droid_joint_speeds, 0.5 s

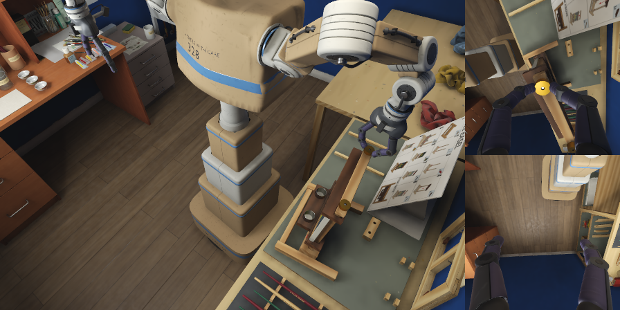R joints 146 26 -114 104 -83 48 70, 338 -231 541, 0 0 -100, 0 100 0, 126, tips 0 -74 146, 0 74 147. L joints 144 33 67 127 56 33 -7, 7 548 399, 3 -11 -99, 17 98 -11, 19, tips 0 18 144, 0 -17 145. Torso joints 645. Base. Camera 643 673 1100, -41 -46 -79, -68 73 -6

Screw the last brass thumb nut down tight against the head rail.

[0.00, 0.00, 0.00, 0.00, 0.00, 0.00, 0.00, 0.00, 0.000, 0.000, 0.000, 0.000, 0.000, 0.000, -0.01, 0.00, 0.00, 0.00, 0.01, 0.00, -0.12, 0.97, 0.000, 0.000, 0.000, 0.000, 0.000, 0.000, 0.000, 0.000, 0.000, 0.000]
